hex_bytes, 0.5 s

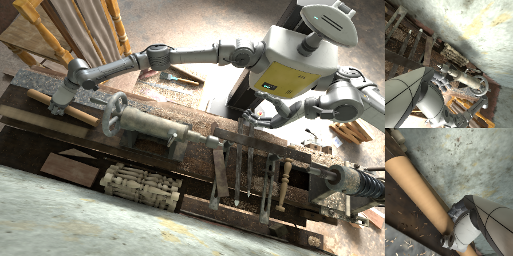R -524 899 372, -46 89 -4, -38 -24 -89, 36, tips 14 24 134, 25 75 135, 6 77 136, -11 74 131. L 254 524 253, -85 13 51, 14 -87 47, 64, tips 12 -10 134, 25 -91 136, 7 -91 135, -11 -91 131. Camera 1717, 11 95 31, 99 -11 0

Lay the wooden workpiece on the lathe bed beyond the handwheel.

8007FF8008008008008D07F178C8008058738028018617FF80086480480080080080080080060F800800800800800800800800800800800800
